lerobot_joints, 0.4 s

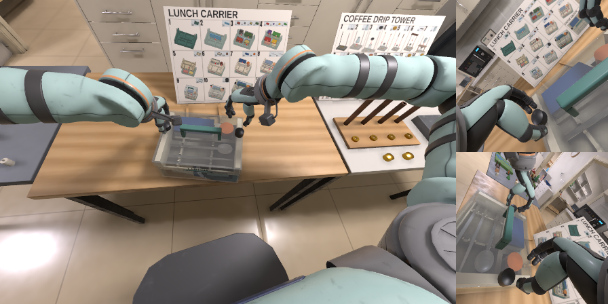R joints 80 79 -63 131 85 -66 62, 472 -161 148, 0 0 -100, 82 57 0, 36, tips 12 15 104, 18 64 105, 3 63 106. L joints 106 50 -91 115 78 -80 111, 520 39 124, -1 0 -100, -98 20 1, 33, tips 13 -16 104, 18 -62 105, 3 -62 105. Torso joints 168. Base. Camera 182 -23 506, 47 -19 -86, -28 -96 6
{"right_j1.pos": 79.6, "right_j2.pos": 79.4, "right_j3.pos": -63.3, "right_j4.pos": 130.9, "right_j5.pos": 85.3, "right_j6.pos": -66.5, "right_j7.pos": 61.6, "right_grip.pos": 44, "right_thumb_x.pos": 12.4, "right_thumb_y.pos": 15.3, "right_thumb_z.pos": 104.3, "right_index_x.pos": 18.0, "right_index_y.pos": 63.6, "right_index_z.pos": 105.3, "right_middle_x.pos": 2.9, "right_middle_y.pos": 63.4, "right_middle_z.pos": 105.5, "left_j1.pos": 105.8, "left_j2.pos": 49.6, "left_j3.pos": -90.6, "left_j4.pos": 115.1, "left_j5.pos": 78.3, "left_j6.pos": -80.0, "left_j7.pos": 110.9, "left_grip.pos": 41, "left_thumb_x.pos": 12.9, "left_thumb_y.pos": -16.3, "left_thumb_z.pos": 104.3, "left_index_x.pos": 18.0, "left_index_y.pos": -62.2, "left_index_z.pos": 105.3, "left_middle_x.pos": 3.2, "left_middle_y.pos": -62.1, "left_middle_z.pos": 104.8, "t1.pos": 168.2, "forward.pos": 0.0, "left.pos": 0.0, "turn_left.pos": 0.0}

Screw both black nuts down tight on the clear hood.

{"right_j1.pos": 80.0, "right_j2.pos": 79.5, "right_j3.pos": -63.6, "right_j4.pos": 133.1, "right_j5.pos": 83.6, "right_j6.pos": -69.1, "right_j7.pos": 68.1, "right_grip.pos": 44, "right_thumb_x.pos": 12.2, "right_thumb_y.pos": 14.4, "right_thumb_z.pos": 104.3, "right_index_x.pos": 17.4, "right_index_y.pos": 63.3, "right_index_z.pos": 105.8, "right_middle_x.pos": 3.0, "right_middle_y.pos": 63.6, "right_middle_z.pos": 105.5, "left_j1.pos": 105.3, "left_j2.pos": 49.7, "left_j3.pos": -90.1, "left_j4.pos": 115.3, "left_j5.pos": 77.3, "left_j6.pos": -79.0, "left_j7.pos": 109.9, "left_grip.pos": 41, "left_thumb_x.pos": 13.6, "left_thumb_y.pos": -15.7, "left_thumb_z.pos": 103.9, "left_index_x.pos": 18.8, "left_index_y.pos": -63.0, "left_index_z.pos": 105.3, "left_middle_x.pos": 3.2, "left_middle_y.pos": -62.4, "left_middle_z.pos": 104.8, "t1.pos": 168.2, "forward.pos": 0.0, "left.pos": 0.0, "turn_left.pos": 0.0}
